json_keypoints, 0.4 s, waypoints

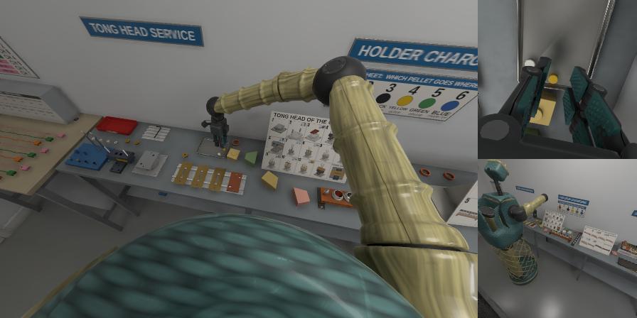R 715 260 916, -1 -1 -100, 99 -15 0, 28. Base. Camera 121 17 1637, 57 14 -81, 23 -97 0
{"arm": {"points": [715.8, 260.7, 1036.3, 691.3, 263.1, 916.4, 739.1, 256.0, 916.3]}, "base": [0.0, 0.0, 0.000]}

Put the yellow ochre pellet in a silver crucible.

{"arm": {"points": [711.7, 261.0, 992.9, 687.2, 263.3, 872.9, 735.1, 256.3, 872.8]}}
